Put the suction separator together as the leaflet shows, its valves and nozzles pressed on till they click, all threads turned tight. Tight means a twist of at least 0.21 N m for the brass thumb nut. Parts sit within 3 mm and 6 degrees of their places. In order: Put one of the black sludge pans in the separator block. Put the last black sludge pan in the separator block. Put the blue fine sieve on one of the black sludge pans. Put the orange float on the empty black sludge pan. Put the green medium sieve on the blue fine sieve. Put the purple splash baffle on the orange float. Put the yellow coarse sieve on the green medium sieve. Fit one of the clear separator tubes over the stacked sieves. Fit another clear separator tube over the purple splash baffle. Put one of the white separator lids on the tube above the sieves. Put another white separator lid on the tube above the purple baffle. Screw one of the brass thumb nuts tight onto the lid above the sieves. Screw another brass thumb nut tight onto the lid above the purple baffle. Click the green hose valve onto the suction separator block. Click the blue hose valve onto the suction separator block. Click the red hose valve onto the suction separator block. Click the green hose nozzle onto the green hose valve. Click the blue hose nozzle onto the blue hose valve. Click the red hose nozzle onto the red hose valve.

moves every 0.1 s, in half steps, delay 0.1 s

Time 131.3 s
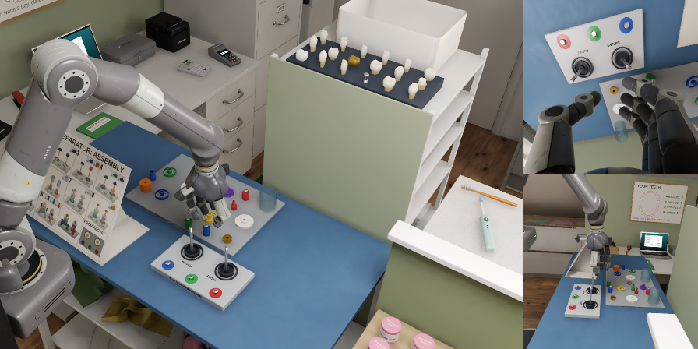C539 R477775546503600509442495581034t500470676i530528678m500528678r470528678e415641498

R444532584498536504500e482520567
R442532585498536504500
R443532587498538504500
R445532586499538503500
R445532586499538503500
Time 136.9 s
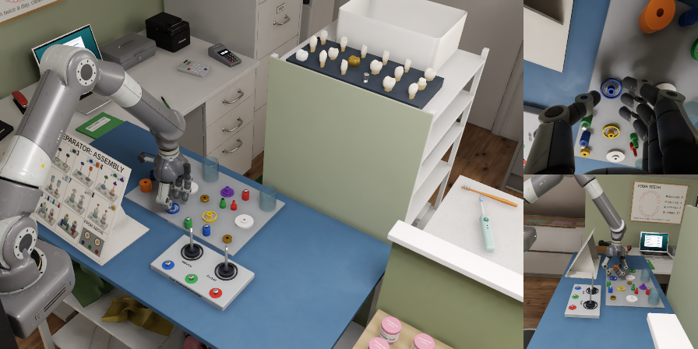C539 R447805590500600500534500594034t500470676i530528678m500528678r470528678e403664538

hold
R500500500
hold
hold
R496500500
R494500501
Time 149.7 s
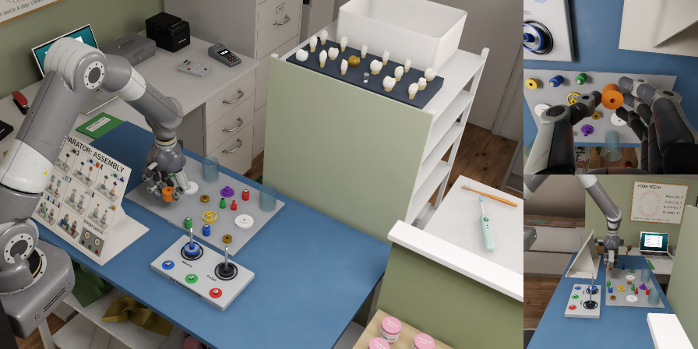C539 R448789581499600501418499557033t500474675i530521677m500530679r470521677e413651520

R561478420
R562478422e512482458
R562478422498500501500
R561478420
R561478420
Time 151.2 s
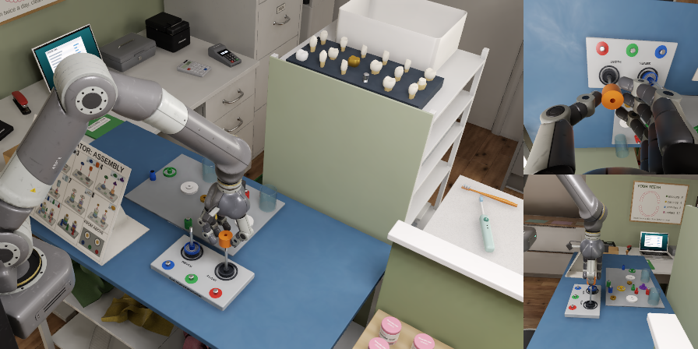C539 R492776524497600502418496557033t500474675i530521677m500530679r470521677e426644488

hold
hold
hold
R499508498
R501516497503500501500
R502524499
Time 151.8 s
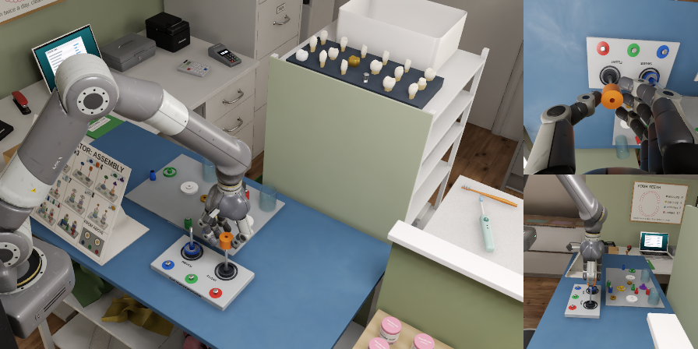C539 R492778524497600502418497557033t500473676i530521677m500529679r470521677e427644488

R502530499t500507498
R500548500
R498564501t500506498
R500568500
R500562500
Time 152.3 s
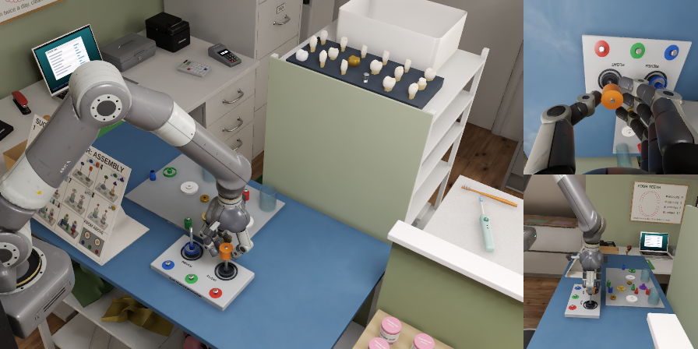C539 R492789523497600503418496557033t500473676i530521677m500529679r470521677e433649490

R500548500
R500532500
R500514500
Rt500508498i500499500m500488496r500499500
R500500500
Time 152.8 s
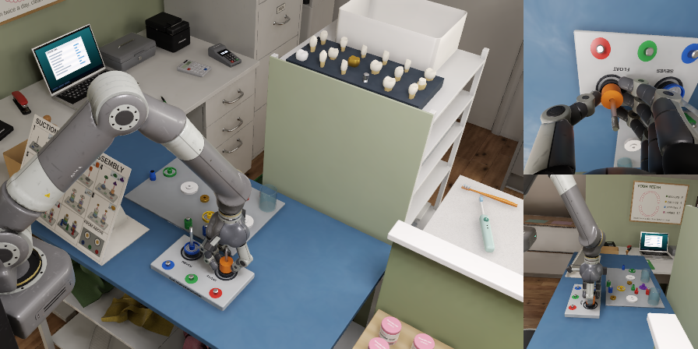C539 R492801523497600503418496557033t500473676i530521677m500529679r470521677e439655492

hold
hold
hold
Rt500503499m500494499
Rt500499500m500499500
Rt500498500i500502500m500501500r500502500
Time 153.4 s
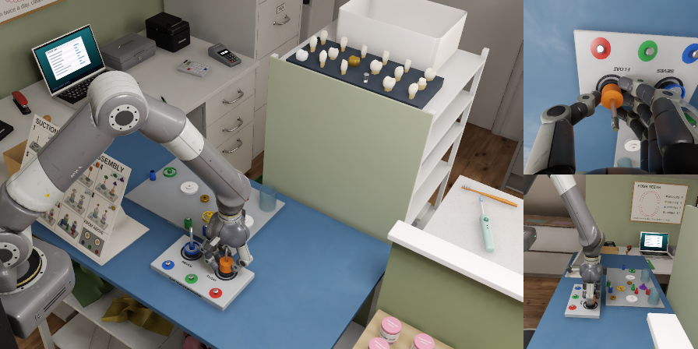C539 R492801523497600503418496557034t500472676i530520677m500530679r470520677e439655492

Rt500497500i500503500m500503500r500503500
Rt500496500i500505500m500504500r500505500
Rt500492500i500511501m500507500r500511501
Rt500494500i500510501m500504499r500510501
Ri500508501m500500499r500508501
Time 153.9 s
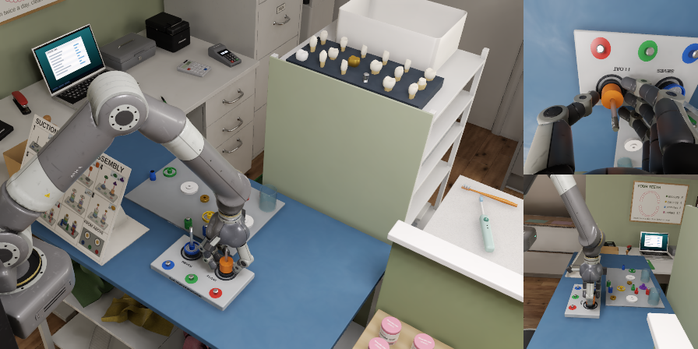C539 R492801523497600503418496557046t500467676i530528677m500536679r470528677e439655492

hold
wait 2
Ri500501500r500501500
R500486500
R500462500
R499436498
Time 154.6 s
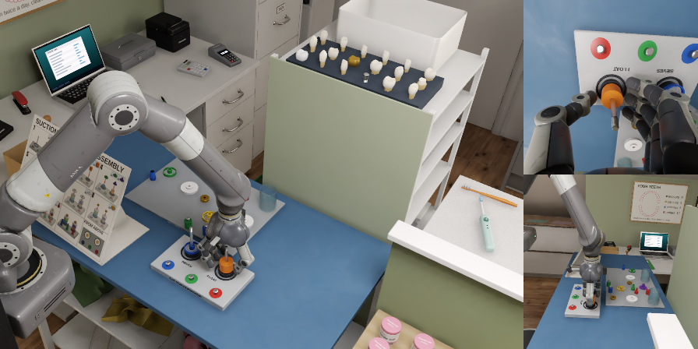C539 R492800523497600503418496557047t500464676i530534678m500535678r470534678e438655492

R497414499
R494410513
R484424535
R471454560
R461486582e477498540
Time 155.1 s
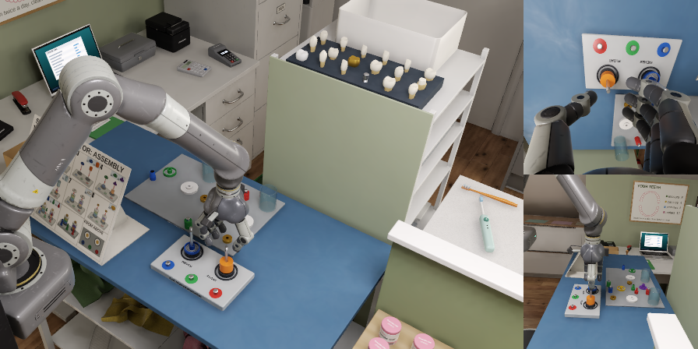C539 R490778528498600504418496557047t500464676i530534678m500535678r470534678e425644490

R456508593498500501500
R454514594
R456512593
R456510593499500498500
R454512594
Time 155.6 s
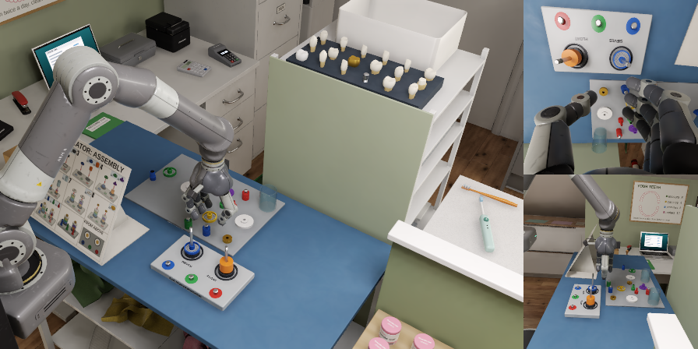C539 R478779553497600502418496557047t500464676i530534678m500535678r470534678e422647504

R454510594
R456510593
R456510593
R456512593499500498500
R456512593
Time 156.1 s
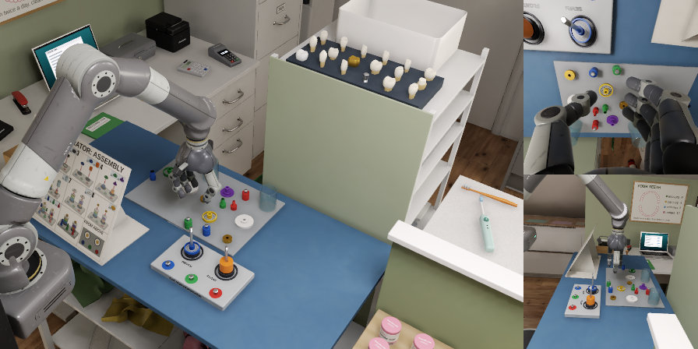C539 R467782577498600502418497557047t500464676i530534678m500535678r470534678e420652514

R456512593
R456510593
R456510593
R454512594501500497500
R454512594
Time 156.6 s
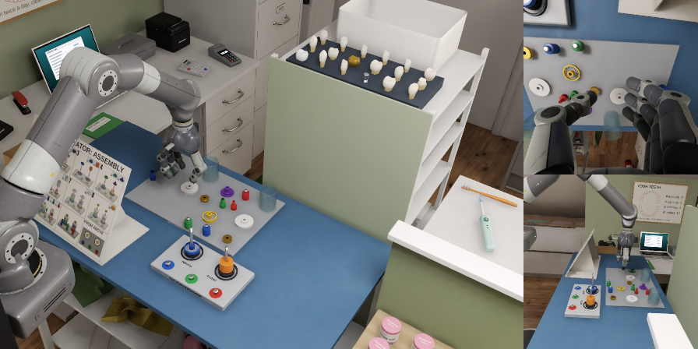C539 R455785602498600500418498557047t500464676i530534678m500535678r470534678e416662529

R454510594
R457510590
R458512589500500500500
R463510577
R472508557502498499500
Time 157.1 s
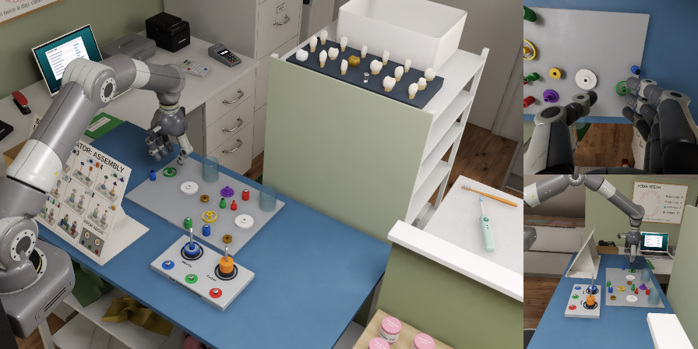C539 R441789630499600499418500557047t500464676i530534678m500535678r470534678e409680547

R485502533
R494500513502500499500
hold
hold
R500500500
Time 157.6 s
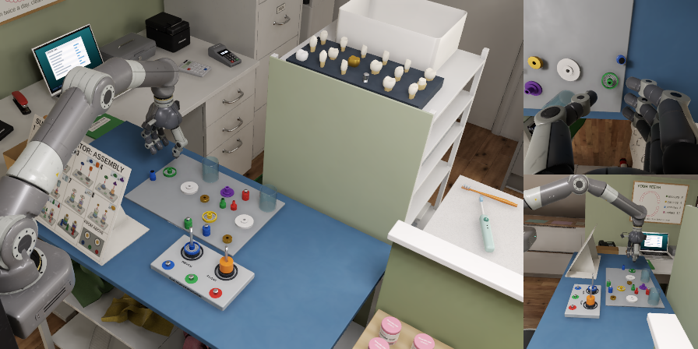C539 R438789636500600500418500557047t500464676i530534678m500535678r470534678e408684550

hold
hold
R500520500t500505500i500495500m500495500r500495500
R500544500
R503566501t500505500i500495500m500495500r500495500
R504574502i500499500m500499500r500499500
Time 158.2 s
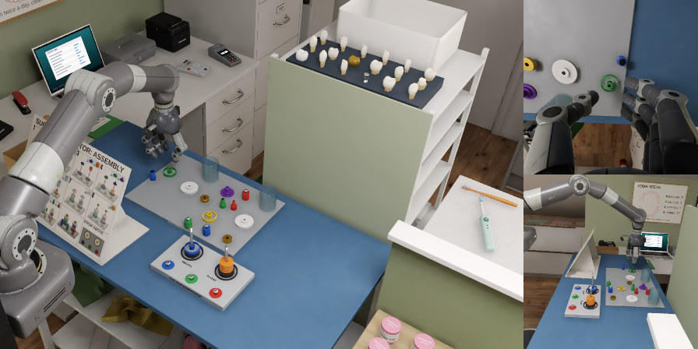C539 R438798637500600500418500557039t500468676i530529678m500530678r470529678e409689551

R502562499t500505498i500498499m500497499r500498499
R499544498t500502500i500499500m500499500r500499500
R500522500t500505499i500497500m500497500r500497500
Rt500507498i500496499m500496499r500496499
Rt500499500i500500501m500499500r500500501
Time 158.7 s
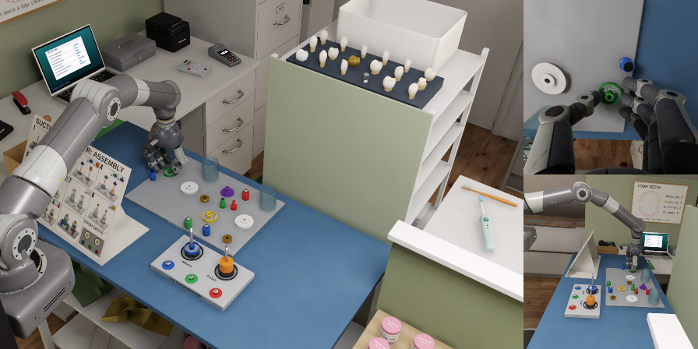C539 R439808637500600500418500557032t500472675i530527678m500528678r470527678e410695553

Rt500497501i500501500r500501500
hold
R500500500
Rt500503500i500496500m500496500r500496500
Rt500511500i500489500m500489500r500489500
Rt500511500i500489500m500488500r500489500
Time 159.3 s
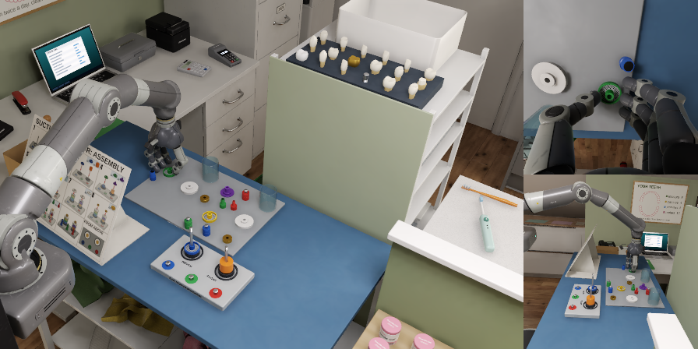C539 R439808637500600500418500557029t500472676i530525678m500525678r470525678e410694553

Rt500508500i500493500m500493500r500493500
Rt500501499i500503500m500500499r500503500
Rt500504497i500503499m500498498r500503499
Rt500506496i500501499m500497497r500501499
Rm500496498
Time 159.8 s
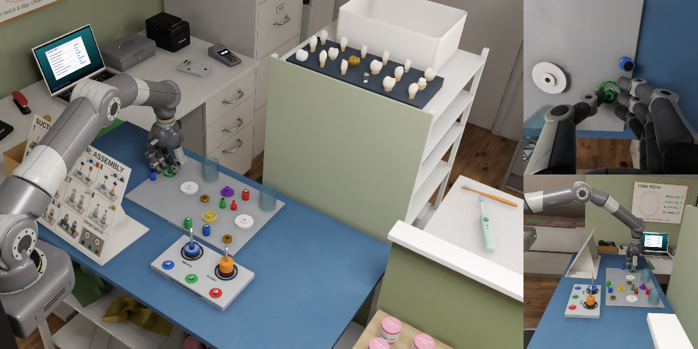C539 R439808637500600500418500557022t500477676i530520677m500522678r470520677e410694553

R500498500
R500496500
R499490498
R502472492
R506452480
